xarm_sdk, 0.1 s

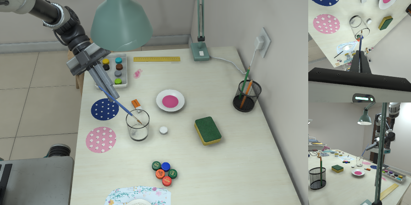R 480 172 189, 49 -68 -55, 84 18 51, 5. Camera 561 -365 824, 5 62 -78, 100 -8 0
arm.set_servo_cartesian([480.2, 171.6, 188.9, 136.8, 41.2, 70.6])
arm.set_gripper_position(33)

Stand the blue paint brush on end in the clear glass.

arm.set_servo_cartesian([486.2, 171.0, 155.9, 136.9, 41.0, 70.7])
arm.set_gripper_position(0)
